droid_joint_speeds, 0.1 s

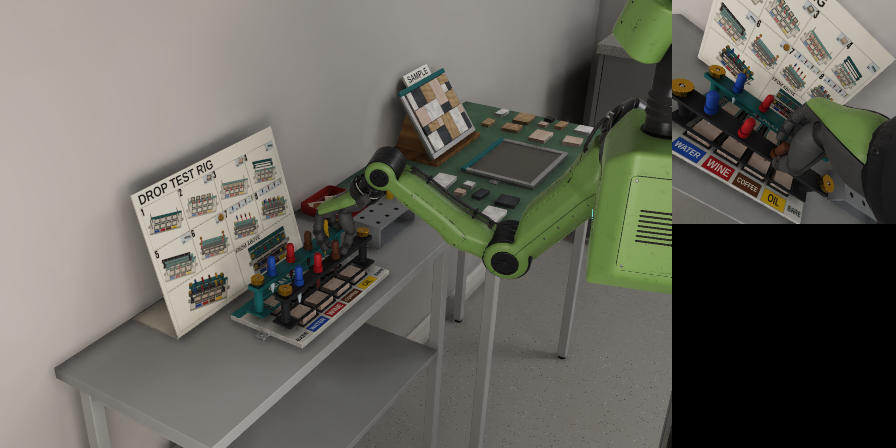R joints 30 9 95 -89 13, 618 -234 107, 0 0 -100, 97 -25 0, 24, tips 15 27 124, 24 66 125, 6 66 125, -10 40 66. Torso joints 767. Base. Camera 179 1221 972, 25 -84 -47, -96 -29 0

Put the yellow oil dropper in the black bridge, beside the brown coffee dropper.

[0.12, 0.01, 0.10, -0.22, -0.02, 0.74, 0.000, 0.000, 0.000, 0.000, 0.000, 0.000, 0.000, 0.000, 0.000, 0.000, 0.000, 0.000, 0.001, 0.000, 0.000, 0.00]
